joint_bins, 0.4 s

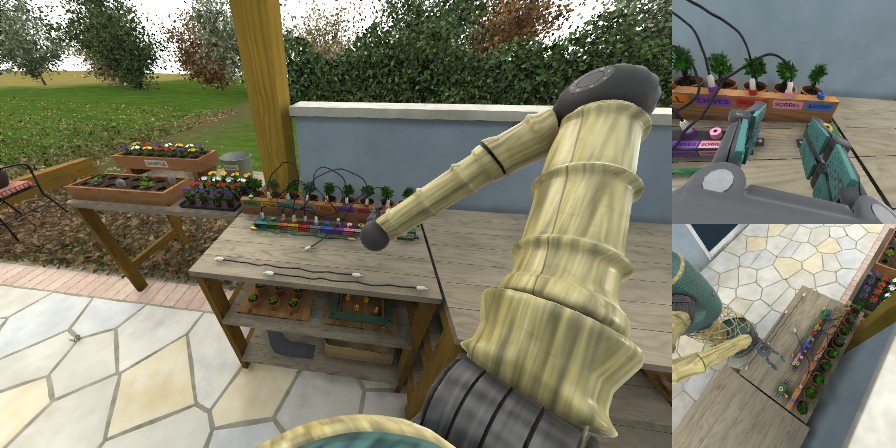R joints 160 55 -11 134 24 81 144, 598 -609 139, 57 -74 -35, -82 -56 -14, 56. Torso joints 570. Base. Head -36 35. Camera 121 -52 615, 66 -48 -57, -59 -81 0

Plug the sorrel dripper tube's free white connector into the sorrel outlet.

106 124 179 111 206 114 121 128 128 128 128 128 128 128
